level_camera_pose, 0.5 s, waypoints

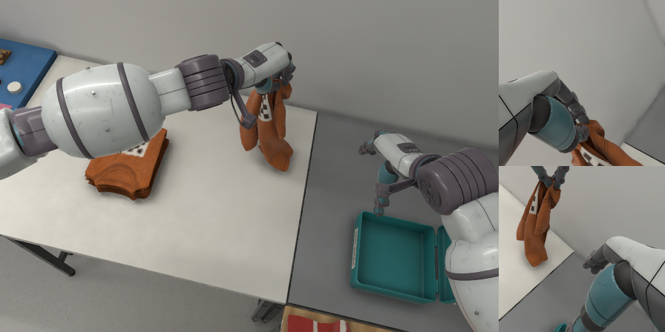R 316 697 358, 0 100 0, -3 0 100, 119, tips 21 -14 152, 30 130 154, 6 130 155. L 111 652 569, 32 89 33, -61 46 -65, 0, tips 22 -53 150, 30 -72 154, 6 -69 153. Base. Camera 986, 6 88 47, 100 -7 0
R579674340500600500497500600119t500500500i500500500m500500500 L528663392532589533439546435000t500500500i500500500m500500500 B500500500

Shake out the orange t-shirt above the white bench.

L520643385535583543448555435000t502483493i499515494m501504497
